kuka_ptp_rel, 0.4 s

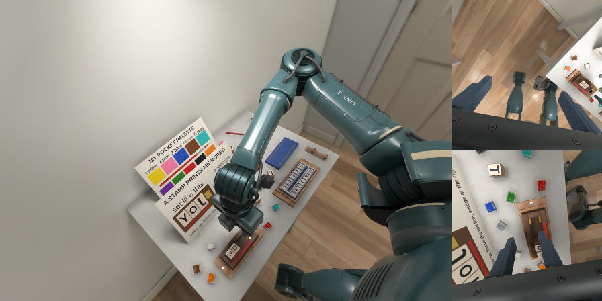R joints 106 47 -109 127 -85 77 14, 353 -157 85, 0 1 -100, -90 44 0, 37. L joints 117 39 -92 107 -65 98 -110, 394 134 251, 0 0 -100, 0 -100 0, 110. Torso joints 320. Base. Camera 291 24 623, 23 -59 -77, -96 -26 -8

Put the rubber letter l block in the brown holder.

R: PTP_REL {A1 2.88, A2 20.95, A3 -2.38, A4 0.19, A5 -1.56, A6 5.59, A7 -20.62}
R: GRIP(37.3)
L: PTP_REL {A1 -0.16, A2 0.16, A3 -0.10, A4 0.21, A5 -0.18, A6 -0.20, A7 0.00}
SET_torso({t1 1.7})
